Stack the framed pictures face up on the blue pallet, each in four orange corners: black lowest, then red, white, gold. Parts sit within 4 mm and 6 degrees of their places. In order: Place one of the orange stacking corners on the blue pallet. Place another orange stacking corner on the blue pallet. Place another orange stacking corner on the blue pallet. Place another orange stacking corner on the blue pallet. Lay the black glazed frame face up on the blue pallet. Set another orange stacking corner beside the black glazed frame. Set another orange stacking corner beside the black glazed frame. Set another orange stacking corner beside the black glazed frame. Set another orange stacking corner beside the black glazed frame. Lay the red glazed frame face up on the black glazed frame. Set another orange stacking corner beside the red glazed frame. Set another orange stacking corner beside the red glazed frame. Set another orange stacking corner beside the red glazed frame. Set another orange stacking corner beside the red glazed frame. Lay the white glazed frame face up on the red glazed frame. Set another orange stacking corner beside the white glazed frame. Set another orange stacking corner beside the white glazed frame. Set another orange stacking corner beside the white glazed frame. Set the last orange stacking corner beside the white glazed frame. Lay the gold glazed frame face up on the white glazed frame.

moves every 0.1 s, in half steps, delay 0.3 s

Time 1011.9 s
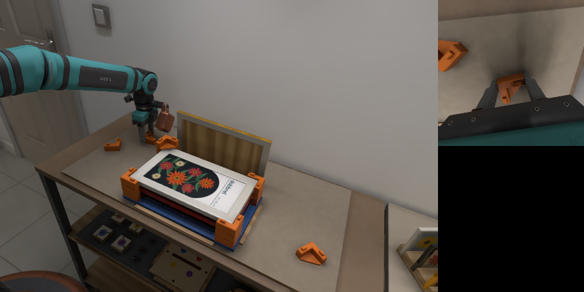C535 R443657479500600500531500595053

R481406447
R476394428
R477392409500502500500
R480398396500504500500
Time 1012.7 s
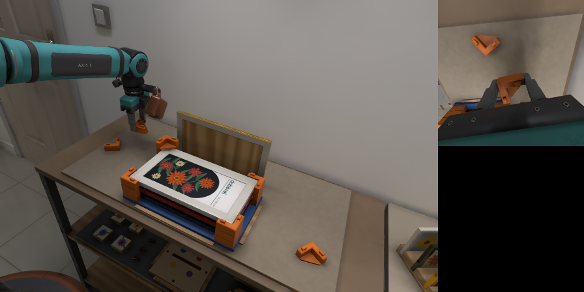C535 R439633461500600500533500595053

R515466355498508501500
R520478354498510501500
R526496352498510499500
R530508357499510498500
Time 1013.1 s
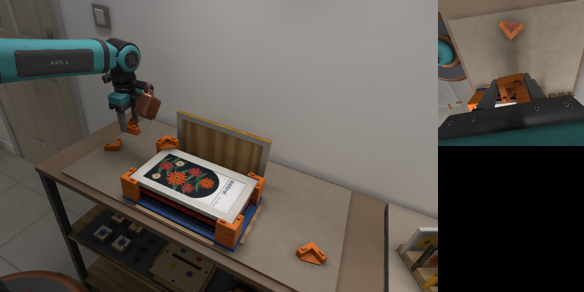C535 R439624443500600501536499593053

R531524369499508498500
R530536388499508498500
R524544419498506499500
R515544448
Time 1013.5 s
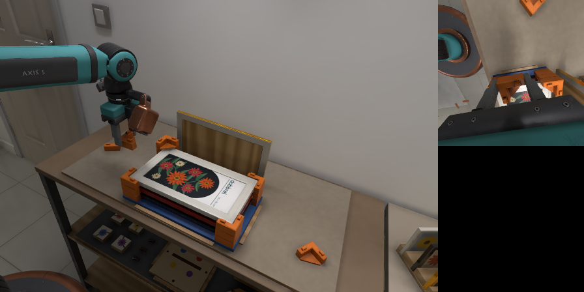C535 R443622419500600500541500591053

R508536475
R503524489
hold
hold
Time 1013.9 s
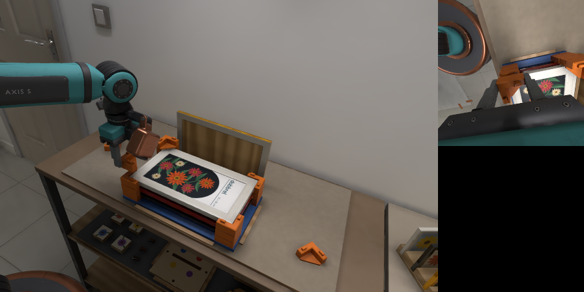C535 R447629403500600500545500589053

R499500498
hold
hold
R500502500
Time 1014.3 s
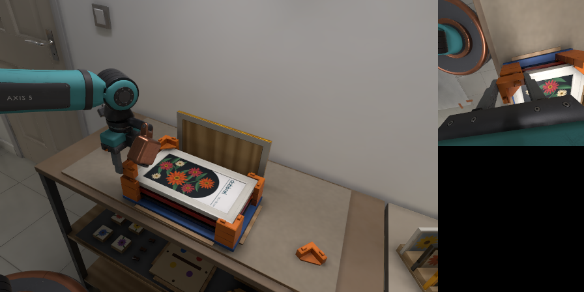C535 R447632403500600500545500589053

R500506500
R500512500
R498518499
R498516499
R498512499
hold
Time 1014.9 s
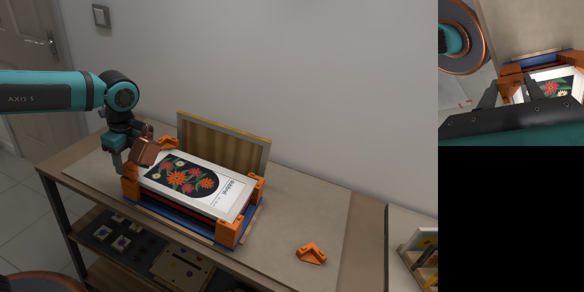C535 R448633403500600500545500589053

R499502498
hold
hold
R499498498500500500515
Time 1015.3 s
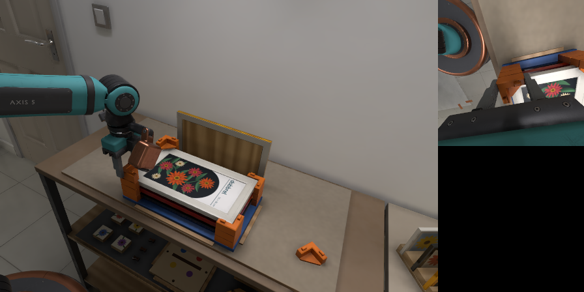C535 R448635403500600500545500589053

hold
hold
hold
R498496499
R498486499
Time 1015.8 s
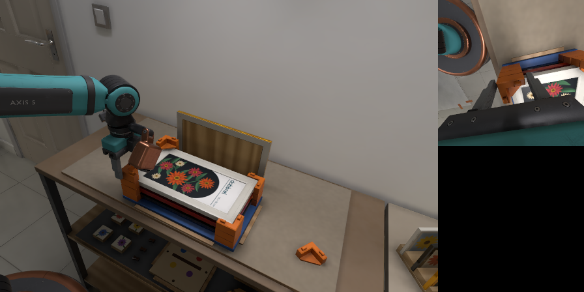C535 R448635403500600499545500589068

R496474501
R492452508500498500500
R485436521500496500500
R468438548500488500500
R450454576500478500500
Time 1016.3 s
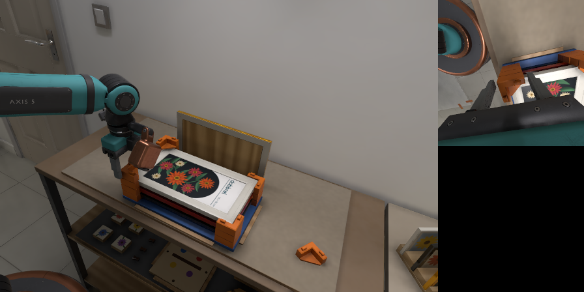C535 R447633403500600499545500589068

R435484603500468500500
R426506616500462500468
R423526622502460501500
R421536623502458501500
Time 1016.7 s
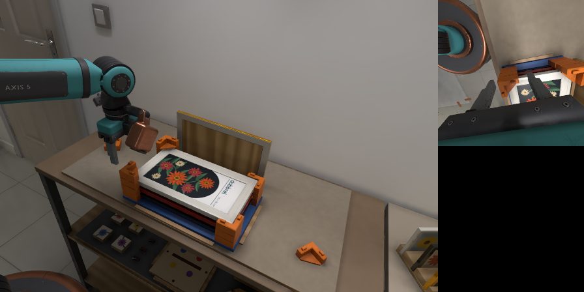C535 R443625409501600499540500592068

R425546620502458501500
R425552620502458501500
R428562615501460502500
R432566610502462501500
